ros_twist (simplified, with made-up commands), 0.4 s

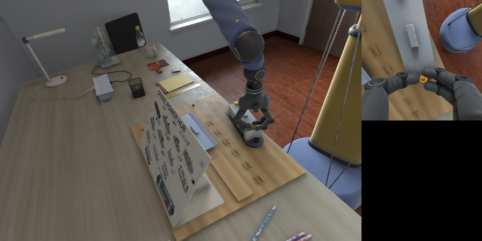R 620 -177 79, -5 4 -100, -72 69 6, 5, tips 0 -16 158, 15 9 160, -15 15 159. Camera 1191 188 707, -41 -64 -65, -77 62 -13

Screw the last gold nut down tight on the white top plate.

twist: {linear: {x: -0.003, y: -0.002, z: 0.000}, angular: {x: 0.00, y: 0.01, z: -1.84}}
gripper: {position: 0.000}
thumb: {thumb_x: 0.000, thumb_y: 0.000, thumb_z: 0.000}
index: {index_x: 0.000, index_y: 0.000, index_z: 0.000}
middle: {middle_x: 0.000, middle_y: 0.000, middle_z: 0.000}
